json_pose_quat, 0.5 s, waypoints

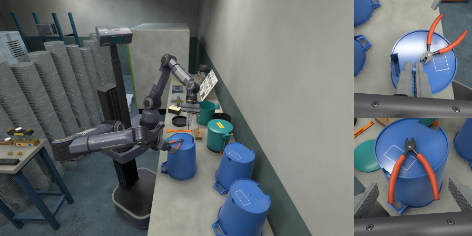R 431 -133 279, 16 71 -69, 97 -22 0, 105. L 469 32 335, 22 -59 -77, -93 -36 2, 3. Base. Camera 844 -719 908, -44 72 -54, 85 52 0
{"right": {"position": [0.431, -0.133, 0.279], "rotation": [0.246, -0.719, -0.572, -0.308], "gripper": 0.105}, "left": {"position": [0.469, 0.032, 0.335], "rotation": [0.196, 0.779, -0.529, 0.273], "gripper": 0.003}, "base": [0.000, 0.000, 0.000]}

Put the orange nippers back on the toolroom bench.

{"right": {"position": [0.468, -0.100, 0.277], "rotation": [0.284, -0.632, -0.673, -0.259], "gripper": 0.034}, "left": {"position": [0.521, 0.205, 0.368], "rotation": [0.160, 0.863, -0.402, 0.260], "gripper": 0.000}}
